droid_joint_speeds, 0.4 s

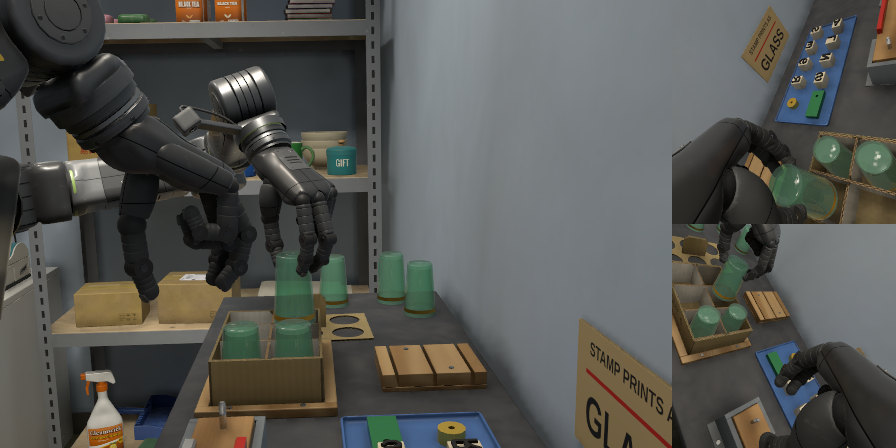R joints 106 69 -56 120 99 -86 18, 437 -248 194, 0 0 -100, 81 59 0, 47, tips 15 16 124, 24 78 126, 6 78 126, -10 40 66, -21 39 60. L joints 107 29 -70 103 80 -78 31, 517 6 151, 0 0 -100, -71 70 0, 35, tips 15 -20 125, 24 -70 126, 6 -70 125, -10 -43 56, -22 -42 51. Torso joints 146. Base. Camera 551 -802 328, 2 99 -16, 100 -3 -2

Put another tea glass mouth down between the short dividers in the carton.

[0.00, 0.00, 0.00, 0.00, 0.00, 0.00, 0.00, 0.51, 0.000, 0.000, 0.000, 0.000, 0.000, 0.000, 0.000, 0.000, 0.000, 0.000, 0.000, 0.000, 0.000, 0.000, 0.000, 0.03, -0.01, -0.05, -0.01, 0.01, 0.04, 0.01, 0.80, 0.000, 0.000, 0.000, 0.000, 0.000, 0.000, 0.000, 0.000, 0.000, 0.000, 0.000, 0.000, 0.000, 0.000, 0.000, 0.001, 0.000, 0.000, 0.000]
